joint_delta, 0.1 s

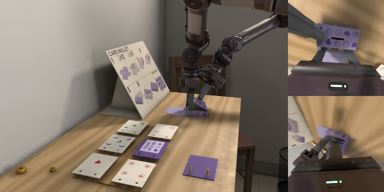R joints 82 35 -110 93 -27 12 11, 502 18 55, 6 68 -73, -66 -52 -54, 0. L joints 99 13 -128 83 -57 13 20, 513 86 33, -1 2 -100, -64 76 2, 66. Torso joints 732. Base. Camera -109 1010 406, 66 -69 -29, -72 -69 -1

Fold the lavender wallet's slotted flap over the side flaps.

R483496501477521522481500 L497499498498500501499501 B500500500
